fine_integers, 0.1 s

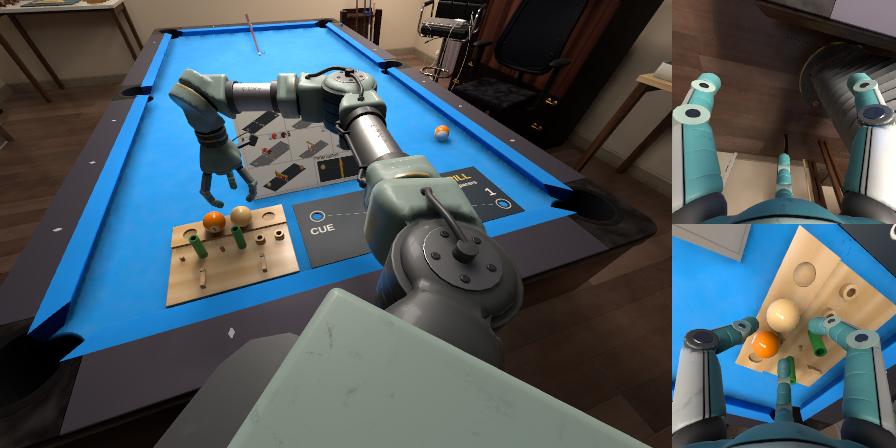R 539 -382 117, 0 0 -100, -74 67 0, 64, tips 0 -41 147, 34 20 146, -35 20 146. L 397 239 225, 0 0 -100, 0 -100 0, 142, tips 0 82 147, 71 -41 147, -71 -41 147. Base. Head -60 47. Camera 66 -69 555, 34 -59 -73, -87 -50 0
53932,-38155,11687,-12674,28712,-51,6384,0,-4058,14692,3401,1971,14617,-3452,1994,14638,39662,23937,22499,-31404,0,29,14210,0,8201,14657,7109,-4105,14653,-7109,-4104,14653,0,0,0,-10498,8198

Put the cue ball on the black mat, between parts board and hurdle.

54047,-38087,10603,-12715,28654,-51,6364,0,-4067,14689,3416,1969,14611,-3406,2030,14630,39643,23895,22520,-31405,0,10,14210,0,8202,14656,7109,-4105,14653,-7109,-4104,14653,4,-7,2,-10489,8197
